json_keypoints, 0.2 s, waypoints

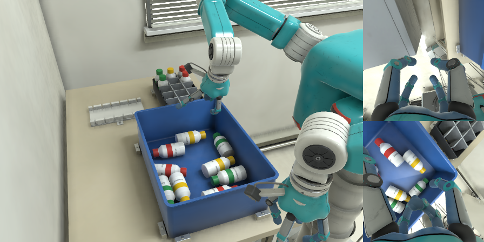R 369 -309 193, -7 -33 -94, -98 21 0, 72, tips 0 -103 102, 25 0 123, 0 -17 79, -25 0 123. L 483 124 200, -1 1 -100, 27 -96 -1, 43, tips 0 28 123, 28 0 123, 0 -28 123, -28 0 123. Base. Camera 818 296 693, -40 -69 -60, -86 50 -1
{"right": {"points": [377.7, -269.6, 305.5, 413.9, -319.0, 192.4, 323.7, -300.0, 192.9], "thumb": [0.0, -102.6, 101.8], "index": [24.9, 0.0, 123.4], "middle": [0.0, -17.0, 79.4], "ring": [-24.9, 0.0, 123.4]}, "left": {"points": [484.0, 123.3, 320.2, 491.0, 94.1, 199.8, 474.0, 154.5, 200.5], "thumb": [0.0, 28.1, 123.0], "index": [27.8, 0.0, 123.1], "middle": [0.0, -28.0, 123.3], "ring": [-28.1, 0.0, 123.0]}, "base": [0.0, 0.0, 0.000]}

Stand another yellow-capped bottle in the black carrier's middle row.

{"right": {"points": [374.7, -281.5, 258.9, 411.8, -326.6, 144.4, 321.0, -311.6, 146.1], "thumb": [0.0, -101.8, 102.7], "middle": [0.0, -16.9, 79.4], "ring": [-25.4, 0.0, 124.0]}, "left": {"points": [483.7, 121.4, 320.6, 490.6, 92.2, 200.2, 473.6, 153.1, 201.1], "thumb": [0.0, 27.9, 123.0], "index": [28.1, 0.0, 123.0], "middle": [0.0, -28.1, 123.3], "ring": [-28.0, 0.0, 123.1]}, "base": [0.0, 0.0, -0.001]}
